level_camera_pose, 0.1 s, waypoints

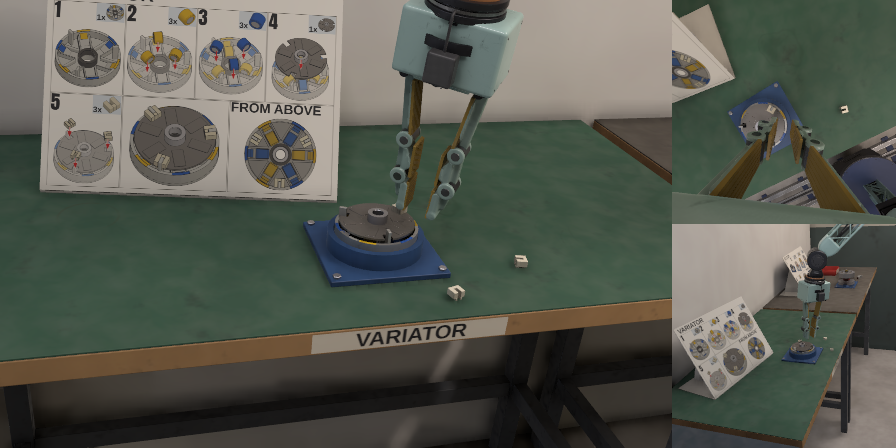R 141 435 912, -6 99 11, 91 10 -39, 27. Camera 529, 4 47 88, 100 -7 0
R535609478494599511591510461027

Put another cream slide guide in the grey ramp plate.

R539611470492599512599509492029
